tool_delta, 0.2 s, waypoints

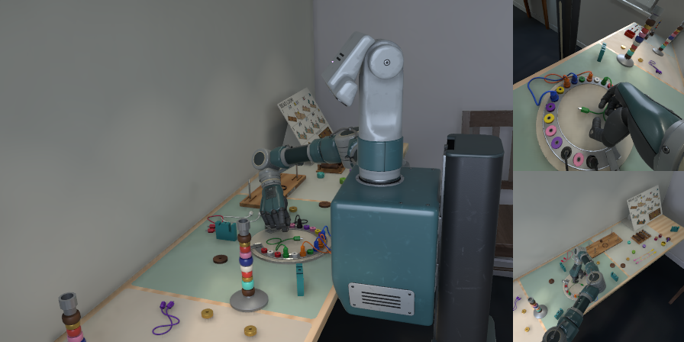R 54 660 1410, 29 95 -5, -19 1 -98, 10, tips 17 29 107, 17 65 108, 6 43 74, -10 40 66, -21 39 60. Base. Camera 699, -2 32 95, 100 6 0

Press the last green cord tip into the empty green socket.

R501502501500499497499t500499500i500499499m500500500r500500500l500500500 B500500500
